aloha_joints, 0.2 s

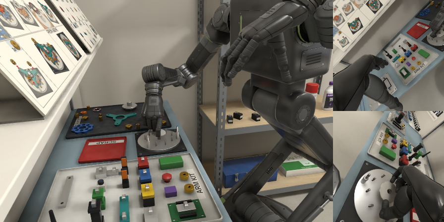R joints 20 36 -30 117 56 -74 -23, 377 -121 767, -1 0 -100, 41 91 0, 30, tips 16 16 108, 16 78 109, 6 45 63, -10 43 56, -22 42 51. L joints 63 89 -27 144 96 -77 33, 302 263 1053, -1 0 -100, -91 41 1, 96, tips 15 12 123, 21 -106 124, 4 -106 125, -13 -107 122, -28 -104 102. Torso joints 260. Base. Camera 648 648 1185, -34 -86 -38, -92 38 -4
[1.091, 1.560, -0.478, 2.509, 1.671, -1.351, 0.582, 1.00, 0.015, 0.012, 0.123, 0.021, -0.106, 0.124, 0.004, -0.106, 0.125, -0.013, -0.107, 0.122, -0.028, -0.104, 0.102, 0.352, 0.629, -0.532, 2.041, 0.981, -1.299, -0.409, 0.31, 0.016, 0.016, 0.108, 0.016, 0.078, 0.109, 0.006, 0.045, 0.063, -0.010, 0.043, 0.056, -0.022, 0.042, 0.051, 0.260, 0.000, 0.000, 0.000]

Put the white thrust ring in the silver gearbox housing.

[1.091, 1.560, -0.478, 2.509, 1.671, -1.351, 0.582, 1.00, 0.015, 0.012, 0.123, 0.021, -0.106, 0.124, 0.004, -0.106, 0.125, -0.013, -0.107, 0.122, -0.028, -0.104, 0.102, 0.344, 0.628, -0.535, 2.030, 0.977, -1.286, -0.420, 0.16, 0.015, 0.020, 0.107, 0.017, 0.074, 0.108, 0.006, 0.045, 0.063, -0.011, 0.043, 0.056, -0.022, 0.042, 0.051, 0.260, 0.000, 0.000, 0.000]
